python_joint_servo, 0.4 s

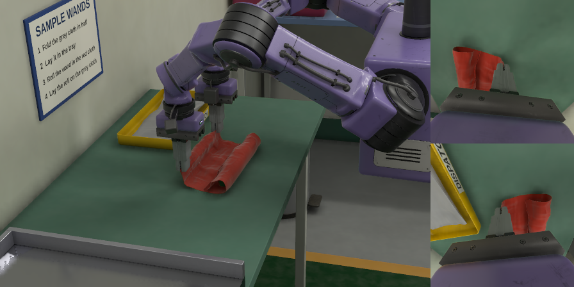R joints 110 26 65 93 -47 -88 -5, 516 -83 851, 1 0 -100, -100 -2 -1, 2. L joints 129 21 39 96 -32 -68 -24, 519 134 854, 0 0 -100, 100 1 0, 2. Torso joints 649. Base. Camera -43 1386 1559, 32 -84 -43, -94 -34 -4
right.servo_j([1.918, 0.459, 1.132, 1.626, -0.823, -1.529, -0.090])
right.gripper.move(0.002)
left.servo_j([2.255, 0.369, 0.678, 1.683, -0.566, -1.193, -0.411])
left.gripper.move(0.002)
torso.move(0.649)
base.move(0.000, 0.000, 0.000)

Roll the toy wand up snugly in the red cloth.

right.servo_j([2.055, 0.570, 1.143, 1.919, -0.779, -1.553, 0.089])
right.gripper.move(0.004)
left.servo_j([2.477, 0.473, 0.674, 1.993, -0.565, -1.197, -0.283])
left.gripper.move(0.005)
